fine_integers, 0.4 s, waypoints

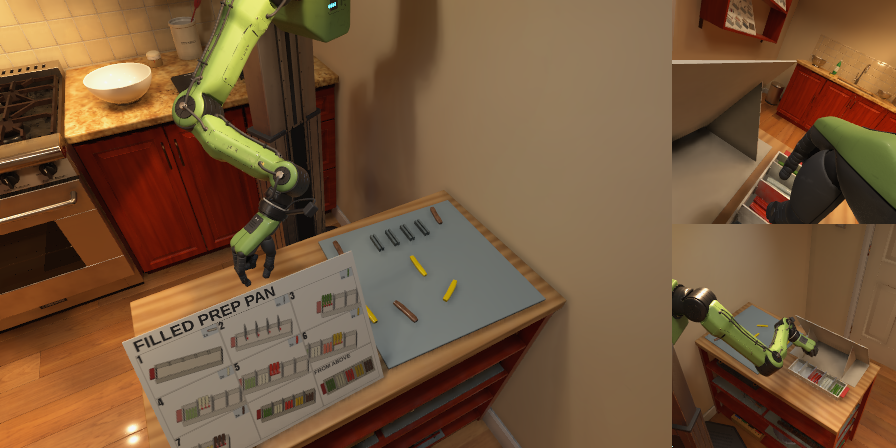R 346 -562 168, 14 -20 -97, -27 -95 16, 16, tips 15 25 124, 16 68 126, 6 44 74, -10 40 66. Base. Camera 814 -861 830, -46 56 -69, 78 62 -1
34618,-56231,16786,29214,-3818,2518,1597,1486,2497,12432,1554,6828,12571,642,4361,7397,-996,4017,6610,0,0,0

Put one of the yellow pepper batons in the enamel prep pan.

37199,-53187,18782,28424,-9350,3100,1610,1487,2444,12444,1536,6859,12573,639,4358,7402,-994,4022,6573,0,0,6
